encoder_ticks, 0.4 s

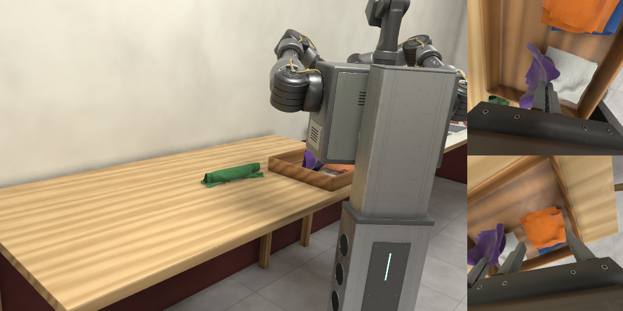R joints 112 9 -120 83 -66 25 -47, 581 -119 962, 0 0 -100, 50 -87 0, 79. L joints 109 -7 -114 109 -70 5 155, 440 20 910, 15 14 -98, -73 -65 -20, 3. Torso joints 703. Base. Camera -1147 540 1346, 95 -10 -28, -9 -99 7
3321,2153,679,2996,1297,2329,1518,79,3293,1971,751,3285,1252,2110,3807,3,703,0,0,2048

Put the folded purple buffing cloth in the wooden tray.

3321,2152,679,2995,1296,2330,1518,79,3286,1935,738,3288,1256,2094,3844,0,702,0,0,2048
